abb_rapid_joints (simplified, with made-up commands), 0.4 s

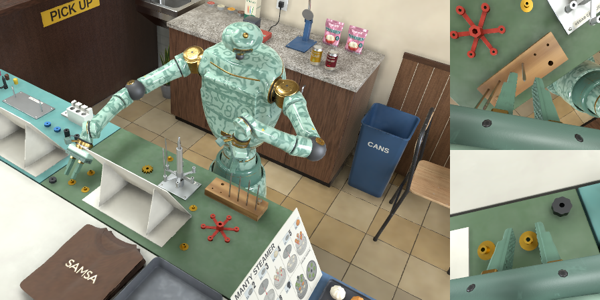R joints 75 35 -66 44 73 -44 23, 760 -393 49, 69 -1 -72, 0 -100 1, 30. L joints 82 52 -58 118 130 -125 57, 461 217 201, 11 -13 -99, -76 -65 0, 23. Torso joints 280. Base. Camera 1607 845 1356, -67 -39 -63, -54 84 6
T_ROB_R: MoveAbsJ [74.5,34.9,-66.3,44.5,72.5,-44.1,22.7], v10, fine, tool0;
T_ROB_R: g_MoveTo 30.0;
T_ROB_L: MoveAbsJ [81.9,51.6,-58.5,117.9,129.9,-125.5,56.7], v10, fine, tool0;
T_ROB_L: g_MoveTo 23.0;
Set_torso [280.2];
Set_base [0.0,0.0,0.0];

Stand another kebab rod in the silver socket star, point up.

T_ROB_R: MoveAbsJ [74.5,34.8,-66.3,44.4,72.5,-44.1,22.7], v10, fine, tool0;
T_ROB_L: MoveAbsJ [78.5,51.4,-57.8,118.3,126.7,-124.8,55.8], v50, fine, tool0;
